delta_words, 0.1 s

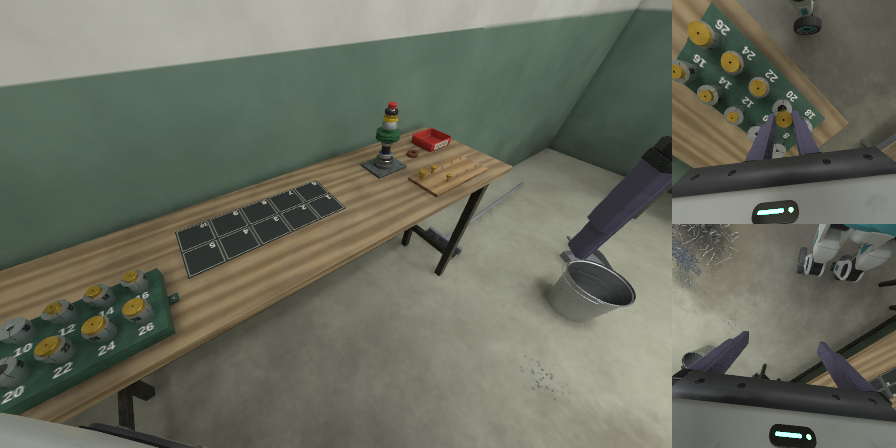R 361 224 180, 0 100 0, -98 0 21, 128. L -584 422 128, -1 100 -1, -5 -1 -100, 30. Base. Camera 549, 0 70 72, 100 0 0

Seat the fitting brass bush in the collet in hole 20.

R right 0 L right 4 down 9 away 3 close 30
